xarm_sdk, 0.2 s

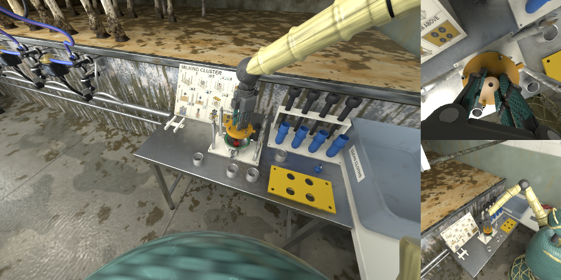R 691 -70 165, 0 0 -100, -87 -50 0, 27. Camera 131 8 623, 70 7 -71, 10 -100 0
arm.set_servo_cartesian([691.5, -69.7, 165.4, 180.0, -0.1, -60.0])
arm.set_gripper_position(205)

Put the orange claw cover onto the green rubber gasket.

arm.set_servo_cartesian([691.6, -69.3, 155.0, 180.0, 0.0, -60.0])
arm.set_gripper_position(139)
